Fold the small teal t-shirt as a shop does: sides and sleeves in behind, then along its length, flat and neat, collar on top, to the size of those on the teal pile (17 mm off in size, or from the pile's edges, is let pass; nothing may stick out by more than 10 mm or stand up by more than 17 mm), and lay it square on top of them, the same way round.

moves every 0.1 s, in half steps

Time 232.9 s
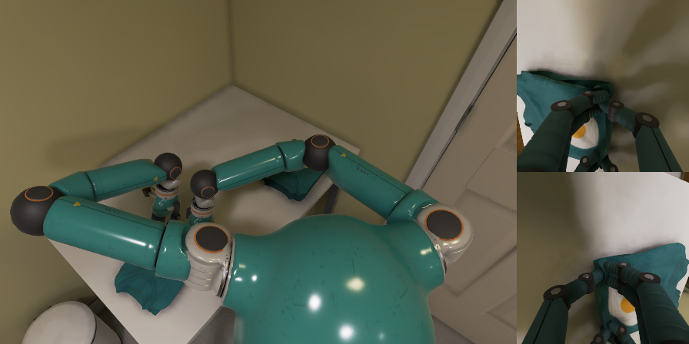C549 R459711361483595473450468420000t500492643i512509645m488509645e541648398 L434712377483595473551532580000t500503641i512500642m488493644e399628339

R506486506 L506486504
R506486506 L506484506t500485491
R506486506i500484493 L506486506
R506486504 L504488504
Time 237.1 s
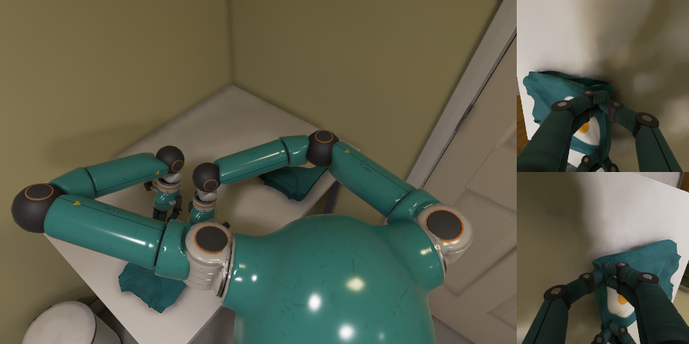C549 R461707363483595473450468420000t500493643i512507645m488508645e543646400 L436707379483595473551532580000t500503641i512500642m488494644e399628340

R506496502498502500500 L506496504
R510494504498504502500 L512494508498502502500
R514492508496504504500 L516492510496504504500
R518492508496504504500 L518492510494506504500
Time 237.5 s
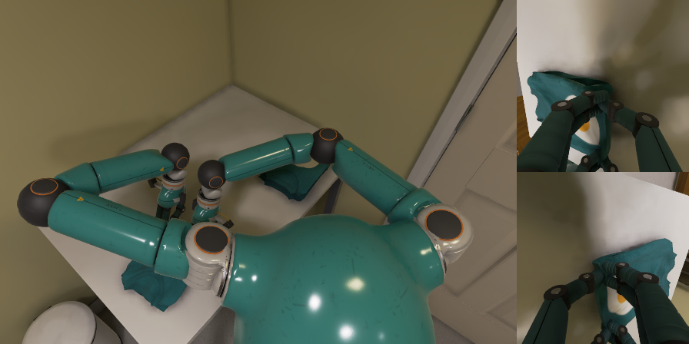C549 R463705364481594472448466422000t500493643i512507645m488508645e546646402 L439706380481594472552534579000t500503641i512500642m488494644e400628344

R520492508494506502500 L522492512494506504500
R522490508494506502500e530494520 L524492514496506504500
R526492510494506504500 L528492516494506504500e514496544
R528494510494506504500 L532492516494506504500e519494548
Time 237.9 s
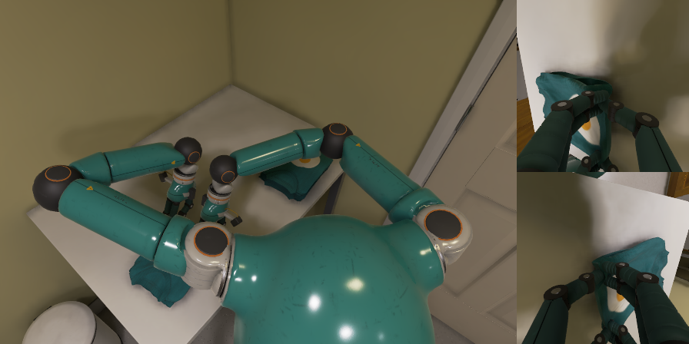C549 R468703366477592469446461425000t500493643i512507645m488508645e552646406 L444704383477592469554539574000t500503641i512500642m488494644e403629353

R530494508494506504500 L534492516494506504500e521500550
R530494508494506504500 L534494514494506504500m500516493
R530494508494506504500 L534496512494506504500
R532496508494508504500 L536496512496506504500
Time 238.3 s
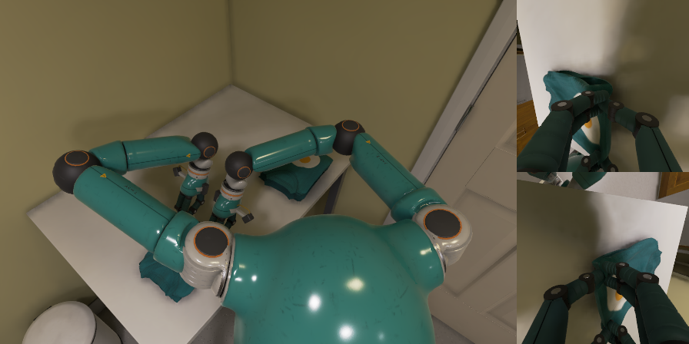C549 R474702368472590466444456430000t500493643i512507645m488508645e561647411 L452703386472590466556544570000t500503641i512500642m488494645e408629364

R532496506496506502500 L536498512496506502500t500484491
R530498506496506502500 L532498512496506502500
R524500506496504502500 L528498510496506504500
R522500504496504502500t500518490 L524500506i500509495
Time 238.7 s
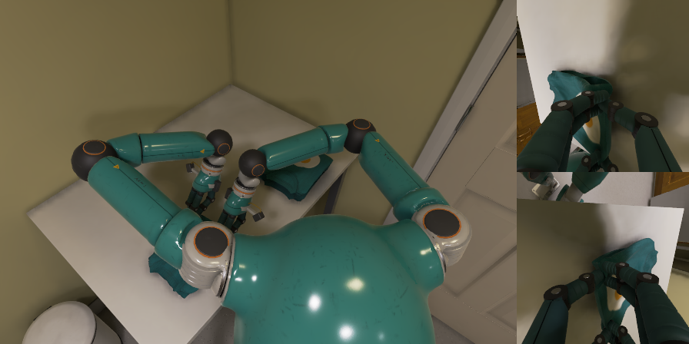C549 R480702369469588464442453434000t500493643i512507645m488508645e569648414 L459702388469588465558547566000t500502642i512500642m488494645e413630373

L514500504498502500500m500516492
R504500500
hold
hold
hold
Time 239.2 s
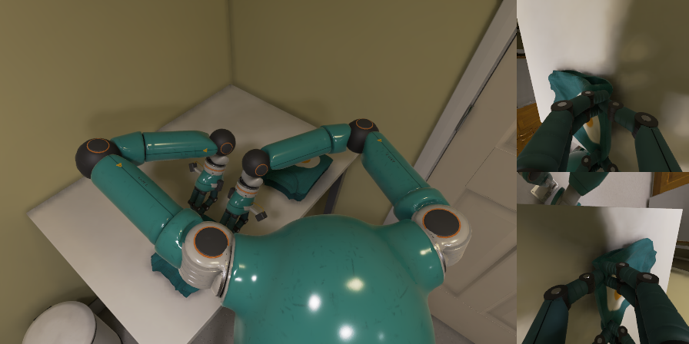C549 R482702369469588464441452434000t500493643i512507645m488508645e571649415 L460702389469588464559547566000t500502642i512500642m488494645e414630374

B501500499
B504497489
B510492472
B517488455
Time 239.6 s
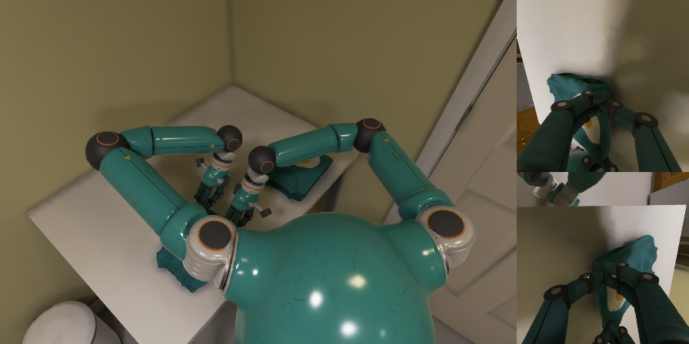C549 R487701375467588466438453438000t500493643i512507645m488508645e576649415 L466702395467588467562547562000t500502642i512500642m488494645e418630381

B520485446
B520486447
B516489456
B509493474
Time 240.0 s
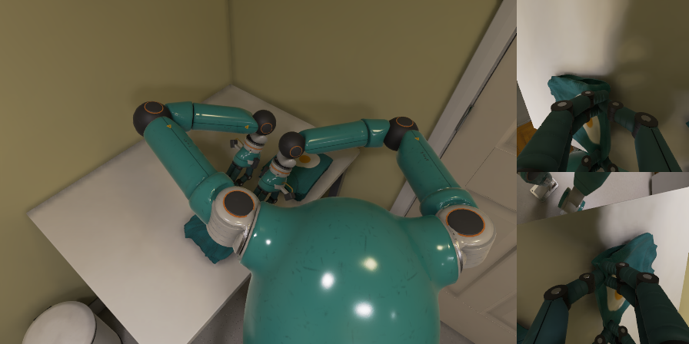C549 R501702390462588471430452447000t500493643i512507645m488508645e598649417 L484702413462588471570548553000t500502642i512500642m488494645e436630407

hold
R498498496502500500500
hold
hold
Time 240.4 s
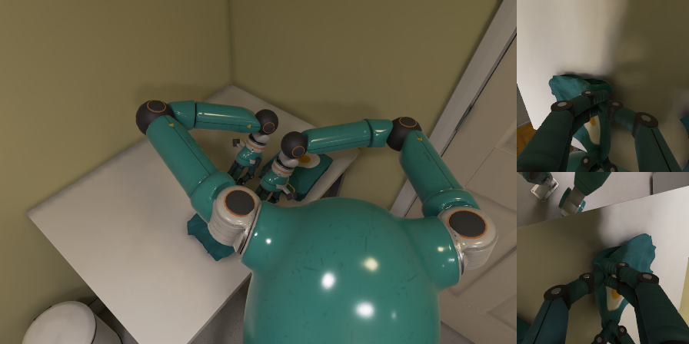C549 R503701390462588472429453447000t500493643i512507645m488508645e600648416 L485702414462588472571547552000t500502642i512500642m488494645e438630409

hold
hold
hold
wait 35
R508496504500498500500 L506496502500498500500
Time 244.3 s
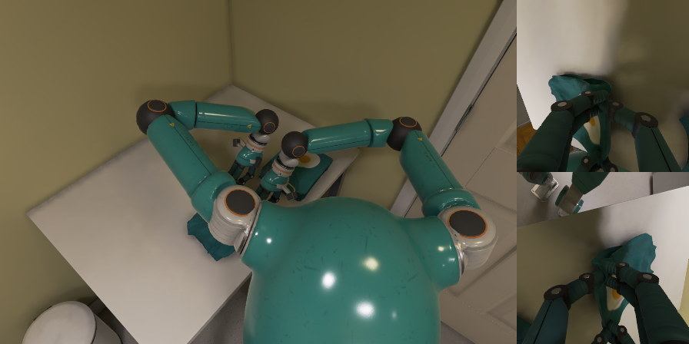C549 R503701390462588472429453447000t500493643i512507645m488508645e600648416 L485702414462588472571547552000t500502642i512500642m488494645e438630409

R514492508500496500500 L510492504500496500500
R520490510500494500500 L514490506500494500500
R522490512500494500500 L514488508500494500500
R522488514500494500500 L516488508500492500500
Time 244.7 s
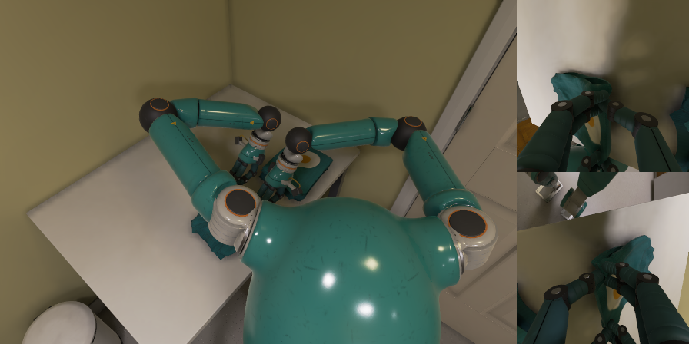C549 R507699392463588471431453445000t500493643i512507645m488508645e604648417 L488700415463588470569547555000t500502642i512500642m488494645e440630411

R522488514500492500500 L518488510500492500500
R526488516500492500500 L518488510500492500500
R528488518498492500500 L520488512500492500500
R528488518500490500500 L522488512500492500500
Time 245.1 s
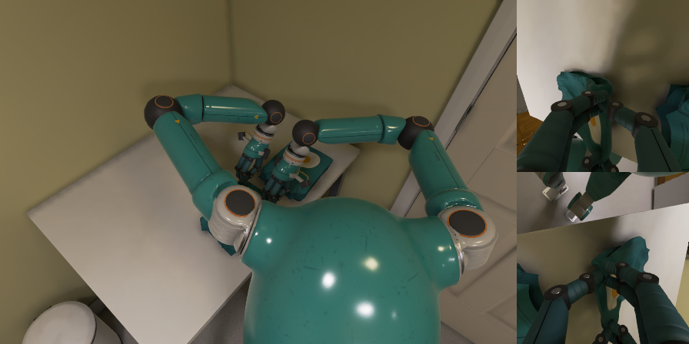C549 R512697395464588469434452441000t500493643i512507645m488508645e609648417 L492698417465588468566547559000t500502642i512500642m488494645e443629413

R528488520500490498500 L522488514500490500500
R530488522500492498500 L522488516500490500500
R530488522500492500500 L524488516500492500500
R530490522500492500500 L526488516502494500500
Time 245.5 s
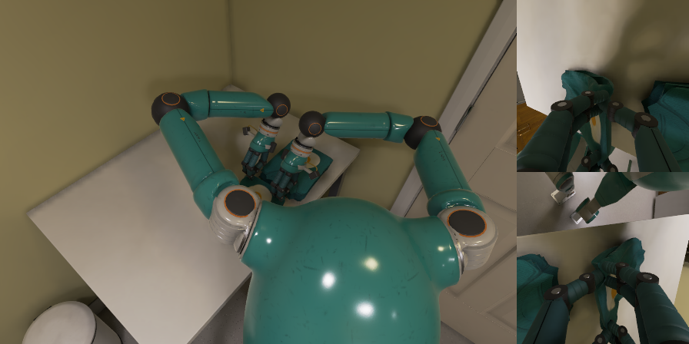C549 R519694401467588466439453436000t500493643i512507645m488508645e613648416 L498695421467588466561547564000t500502642i512500642m488494645e447629416

R532490524500492498500 L526490518502494500500
R532490526502494498500e520488498 L526490520500492498500
R532490526502494498500t500518490e520488498 L526490522500492498500m500516492
R532492528500492498500e522494496 L526492522502492500500i500510495
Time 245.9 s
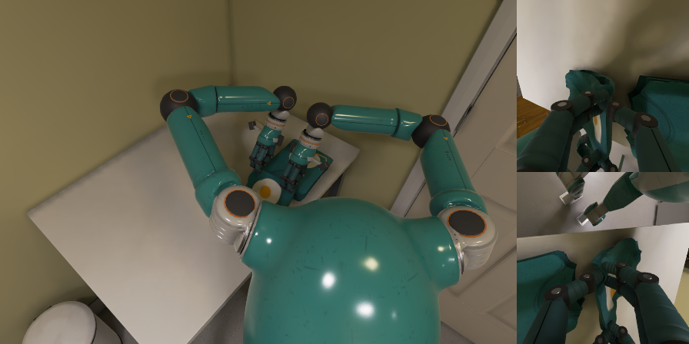C549 R526692406470589465442454433000t500493643i512507645m488508645e618646416 L503693425470589465558546567000t500502642i512500642m488494645e452629418

R530494530500492500500 L526494524502492500500
R530496530502496498500i500485493m500484493 L526496526502496498500
R528500530504498498500 L526500528502498498500
R528498532504498498500 L528498532504498498500
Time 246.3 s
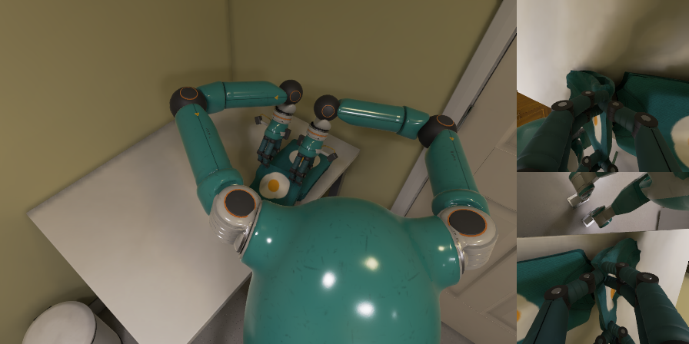C549 R533691413472589465444455430000t500493643i512506645m488507645e622646415 L509692430472589465555545570000t500502642i512500642m488494645e458629421

R528498534 L528498532504500496500t500484490
R528498534502498498500t500519489m500484492 L526500532
R526500534504498496500 L524500534502498498500
R526500532 L524500534504498498500
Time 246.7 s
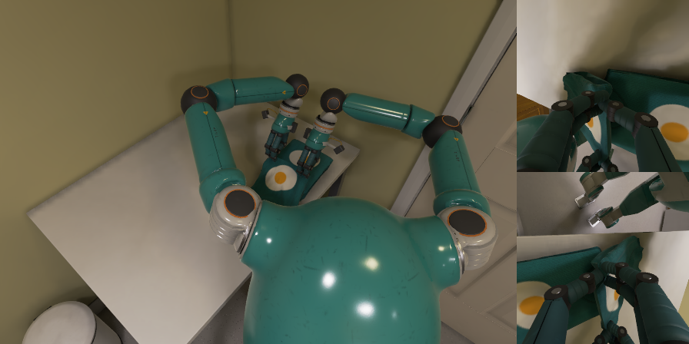C549 R538691419474590466445457429000t500493643i512506645m488507645e625645414 L515692437474590466556543571000t500502642i512500642m488494645e464630424

R524500532504500498500 L524500532504500498500
R524502530504500498500e510492498 L524500530504500498500
R522502530e508490498 L522502530e528498508
R522502528502502498500 L520504530502500498500
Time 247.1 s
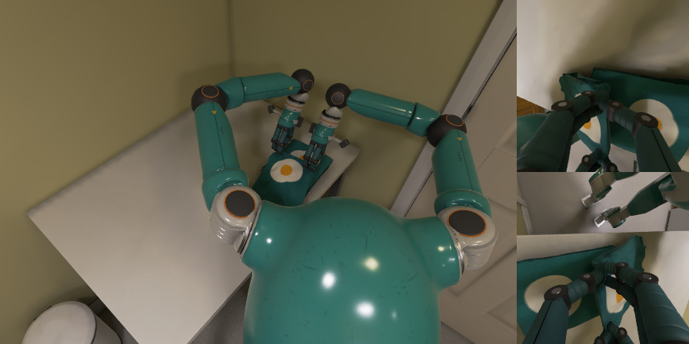C549 R544691427475592468444460427000t500493643i512506645m488507645e627644414 L521692445475592468556540573000t500502642i512500642m488494645e471630426

R520504528504502496500 L520504528
R518506526 L520504526504502498500
R516504524 L518504524
R516506522502500498500 L516504522502500498500
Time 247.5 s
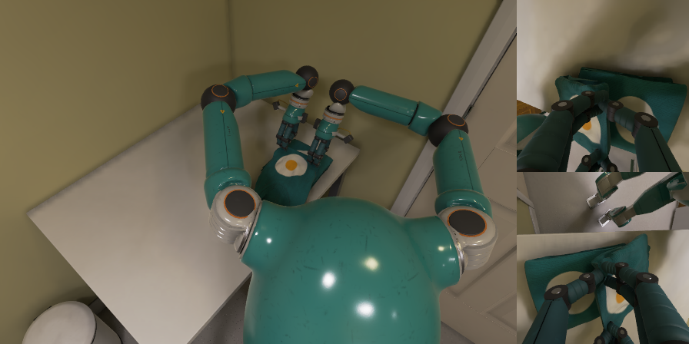C549 R548692433477592470443462427000t500493643i512506645m488507645e627644414 L525693451476592470557538573000t500502642i512500642m488494645e476631427

R516506520 L514506522502500498500
R514504520 L512506520
R512504516502500500500 L512504516502500498500
R506502508 L506502510
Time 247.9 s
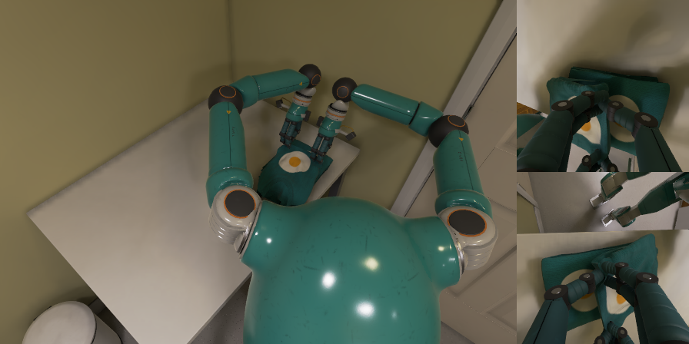C549 R551693437477593471443463427000t500493643i512506645m488507645e628645413 L528694454477593471557537573000t500502642i512500642m488494645e480632428

hold
R500500500
hold
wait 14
R500502504500504498500 L504502506500504500500
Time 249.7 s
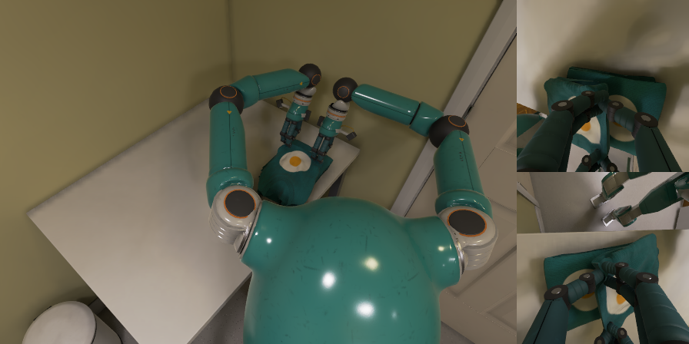C549 R552693437477593471443463427000t500493643i512506645m488507645e628645413 L528694455478593471557536574000t500502642i512500642m488494645e481632428

R500502506500506498500 L506502510500506500500
R502504508502508500500 L506504514500506500500
R502504510502508500500 L506504518502508500500
R504504512502510498500 L508506518502510500500
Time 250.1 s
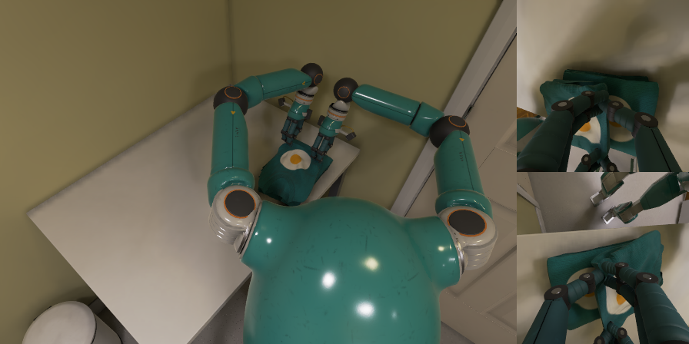C549 R552694439477593473439464429000t500493643i512506645m488507645e628645413 L530695458476593473561536571000t500502642i512500642m488494645e484633428

R506506512502510498500 L510506520502510498500
R506508512502508498500 L512506520502508498500
R506508514500506500500 L512506520502506498500
R508506514500506500500 L510506518502506498500
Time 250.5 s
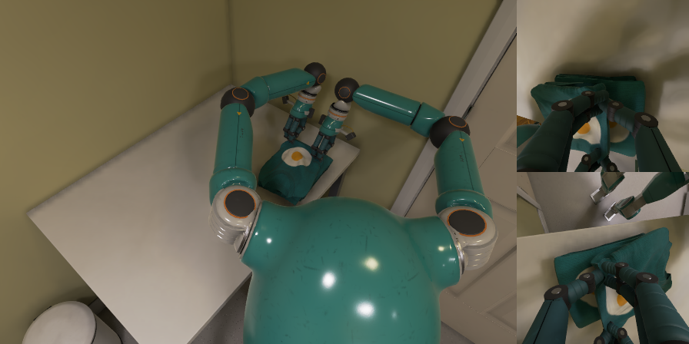C549 R553695442476594475434466433000t500493643i512506645m488507645e629645413 L532696463476594476566534567000t500502642i512500642m488494645e489635429

R508506514502506498500 L510506516
R508506512502504498500 L510506514502504500500
R506504510 L510506512
R504504506500502500500 L504504508500502500500
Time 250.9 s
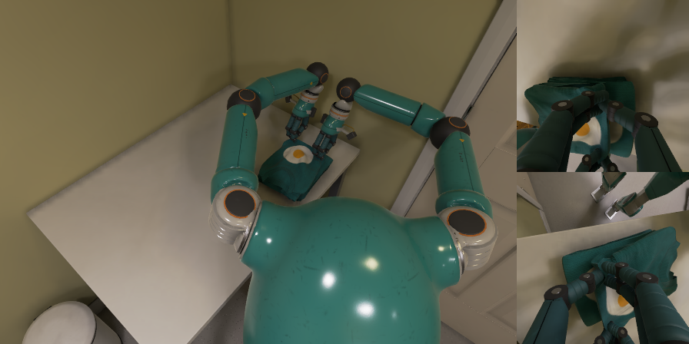C549 R555697445476594477432467435000t500493643i512506645m488507645e629646413 L534698466476594477568533565000t500502642i512500642m488494645e493636429

hold
L500500500
hold
hold
R504500502 L504500504
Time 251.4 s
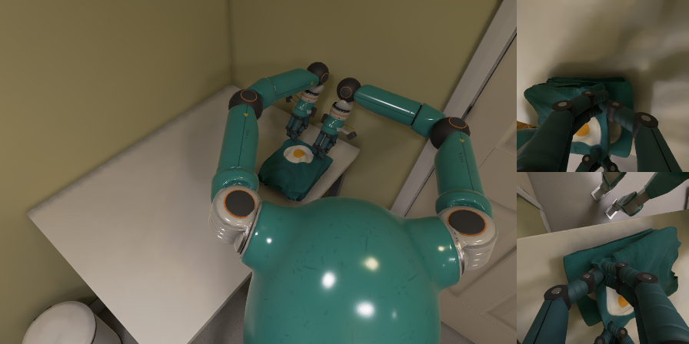C549 R555697445476594477431467435000t500493643i512506645m488507645e629646413 L534698466476594477568533565000t500502642i512500642m488494645e493636429

R508500506 L506502508
R510502508502500498500 L510502508502500498500
R510504510 L510504508
R512504510 L512504510
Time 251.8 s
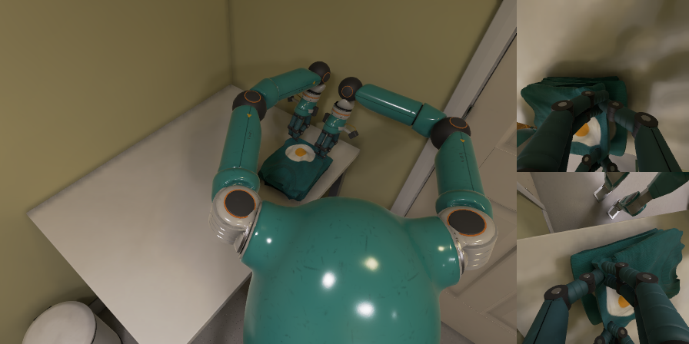C549 R556697446477595478431468435000t500493643i512506645m488507645e630646413 L536698468477595478569532565000t500502642i512500642m488494645e496637429

R512506510 L512506510
R512506510502500498500e502494500 L510506510502500498500
R512506508 L510506508
R510506508502498498500 L508506508502498498500
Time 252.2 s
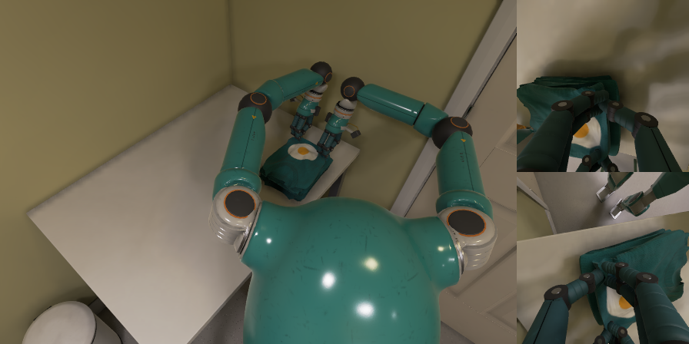C549 R559699449478595479431469434000t500493643i512506645m488507645e630645413 L539700470478595479569531566000t500502642i512500642m488494645e500638429

R510508508 L508506508
R508508506 L508506506502498500500
R506506504 L506506504
R504504504
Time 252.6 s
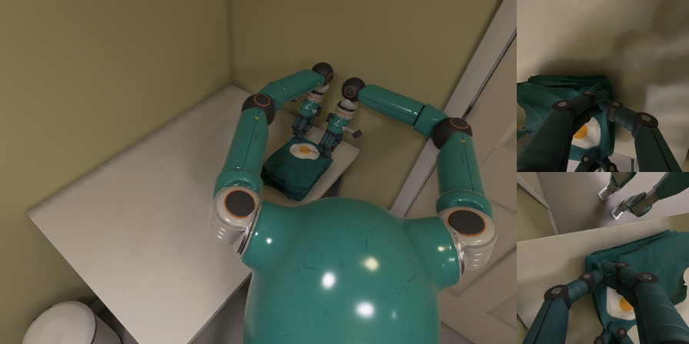C549 R561700450478595479432470434000t500493643i512506645m488507645e631646413 L540701471478595479568530567000t500502642i512500642m488494645e502639428

R502502502502500498500
hold
hold
Rt500519490 L500500502500500498500i500509495
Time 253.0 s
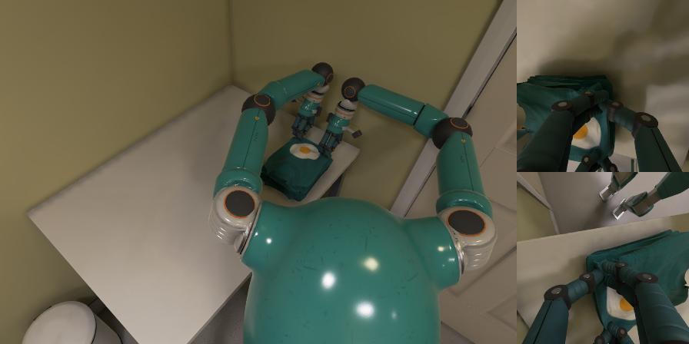C549 R561700450479596480431471433000t500493643i512506645m488507645e631646413 L540701471478595480568530567000t500502642i512500642m488494645e502639428

R502502502t500513493i500491495m500489495 L502500502t500490495i500504498m500511495
R504500504502500496500t500500499i500502499m500501499 L502500504502500496500t500505501i500492502m500499499
R504498506504500494500t500492502i500508502m500506501 L504498504504500496500t500511503i500488504m500494501
R504498504506500494500t500486502i500513502m500512501 L504496506506500494500t500519504i500483504m500486502
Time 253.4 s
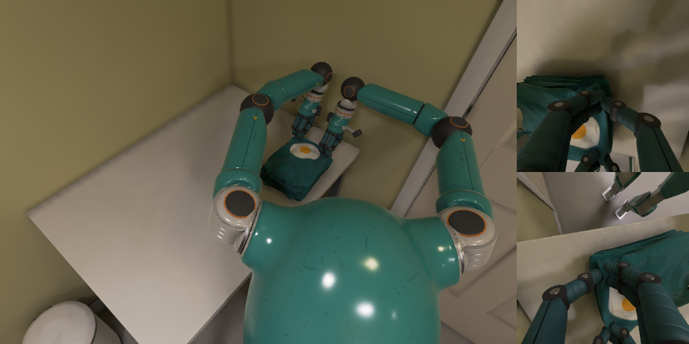C549 R562700451482597481431474433005t500489644i512511645m488511646e630645413 L541701472481596481569527567000t500508643i512493645m488491645e501639429

R504496504506500494500t500489502i500510502m500509501 L504494504508500494500t500513504i500491503m500491502
R502492504506500494500t500490501i500510501m500513501 L502492504508500494500t500512501i500488501m500489501
R500488502508498494500t500496500i500504500m500506500 L502488502506500492500t500503500i500495500m500497500
R500482502508498494500t500495500i500505500m500505500 L502482502506500492500t500506500i500491500m500494500
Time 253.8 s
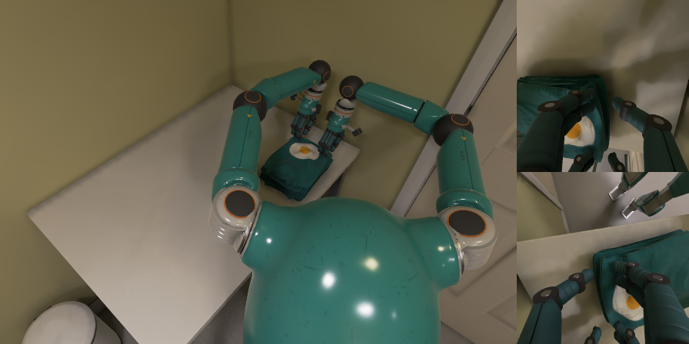C549 R562698452486598487430481431027t500478645i512521647m488523646e630643413 L542699473486598487570519568023t500521646i512481647m488480647e496637429

R502476502506500494500t500496500i500504500m500502500 L500476500506500494500t500502500i500496500m500497500
R500468500506498494500t500495500i500506500m500504500 L498470498506498494500t500506500i500493500m500494500
R498464498506496494500t500496500 L496464494506496494500t500503500i500497500m500497500
R492462492506496494500t500495500i500505500m500505500 L490460488506494494500t500506500i500494500m500494500
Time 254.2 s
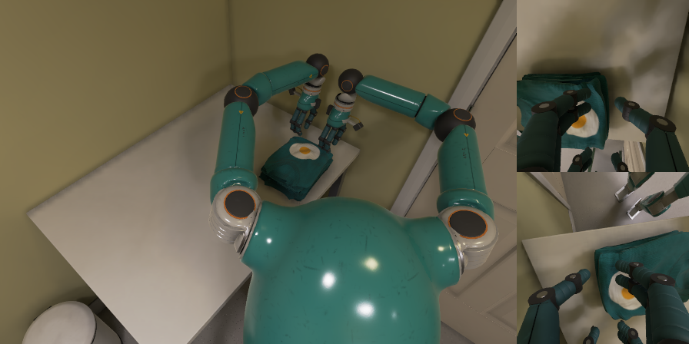C549 R562691452491599491431487429037t500473645i512526647m488526646e629639413 L541692472491599491570513571034t500526646i512475647m488475647e490633429

R486462484506494492500i500504500e490468498 L484462480506494494500t500503500i500497500m500497500
R478462474506494492500t500495500i500505500m500505500e488468498 L474464470506494494500t500506500i500494500m500494500
R472466466506494494500e488468498 L468466462506494494500t500503500i500497500m500497500
R466472458506494496500t500495500i500505500m500505500e486476500 L462472456506494494500t500506500i500494500m500494500e428474483
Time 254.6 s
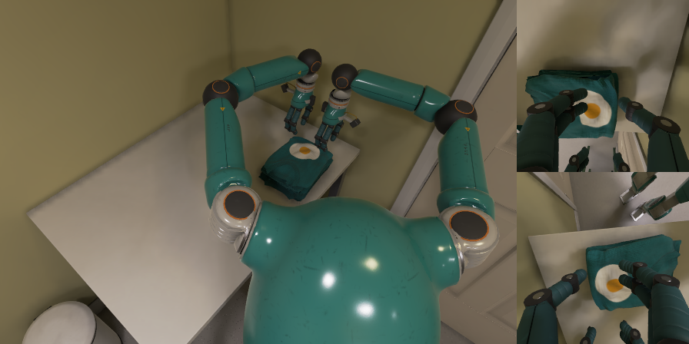C549 R557683446496600496433494426047t500468645i512531647m488531647e626632413 L536684465496600496567506574044t500531646i512470647m488470647e477627427

R464476454504496496500e480482502 L459476450504496496500t500503500i500497500m500497500
R464480456502496496500t500495500i500505500m500505500e480484502 L459480450502496496500t500506500i500494500m500494500
R466488460502494498500e480490502 L462488454502494498500t500503500i500497500m500497500
R474492470502494500500t500495500i500505500m500505500e484494504 L470494466500494500500t500506500i500494500m500494500
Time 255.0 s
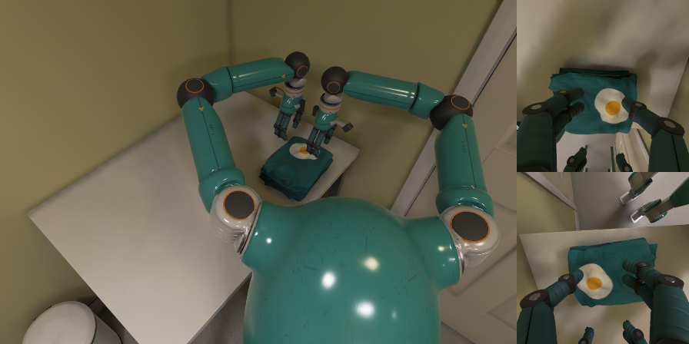C549 R550679436499600498436498423056t500463645i512536647m488536646e622628413 L527680455498600499564502577054t500536646i512465647m488465647e462623421

R484496482500496500500e490496502 L482496478500496500500
R494498492e494498502 L492498488
R498500498500498500500e496500500
R500500500e500500500
